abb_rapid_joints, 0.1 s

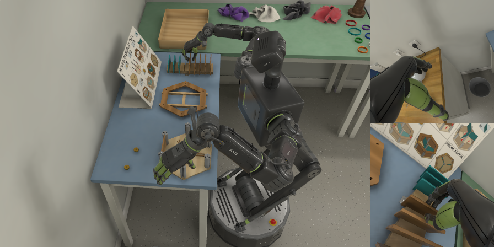R joints 96 131 -97 101 93 -52 -12, 194 -658 936, 0 1 -100, 93 -36 0, 15, tips 15 31 124, 24 62 125, 6 62 125, -10 40 66, -21 39 59. L joints 124 50 -80 72 86 -98 22, 522 339 1287, -1 0 -100, -100 0 1, 96, tips 15 12 123, 21 -106 124, 4 -106 125, -13 -107 122, -28 -104 102. Torso joints 404. Base. Camera 628 951 2207, -15 -65 -75, -96 26 -3
T_ROB_R: MoveAbsJ [95.8,131.3,-96.6,100.8,93.3,-52.0,-11.9], vmax, fine, tool0;
T_ROB_R: g_MoveTo 15.5;
T_ROB_R: Set_thumb [14.9,31.3,124.1];
T_ROB_R: Set_index [24.1,61.5,125.1];
T_ROB_R: Set_middle [6.4,61.9,124.9];
T_ROB_R: Set_ring [-9.8,40.5,66.2];
T_ROB_R: Set_little [-21.0,39.4,59.2];
T_ROB_L: MoveAbsJ [124.4,49.5,-80.1,72.5,86.2,-97.8,22.5], vmax, fine, tool0;
T_ROB_L: g_MoveTo 96.0;
T_ROB_L: Set_thumb [15.1,12.0,123.1];
T_ROB_L: Set_index [21.1,-105.7,124.2];
T_ROB_L: Set_middle [4.0,-106.2,125.3];
T_ROB_L: Set_ring [-12.5,-106.9,121.5];
T_ROB_L: Set_little [-28.1,-104.4,102.2];
Set_torso [403.9];
Set_base [0.0,0.0,0.0];

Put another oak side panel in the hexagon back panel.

T_ROB_R: MoveAbsJ [95.9,131.3,-97.3,100.8,93.1,-51.4,-11.9], vmax, fine, tool0;
T_ROB_R: g_MoveTo 15.7;
T_ROB_R: Set_thumb [14.8,31.3,124.2];
T_ROB_R: Set_index [24.1,61.6,125.1];
T_ROB_R: Set_middle [6.4,62.0,125.0];
T_ROB_R: Set_ring [-9.8,40.1,65.4];
T_ROB_R: Set_little [-20.8,39.4,59.3];
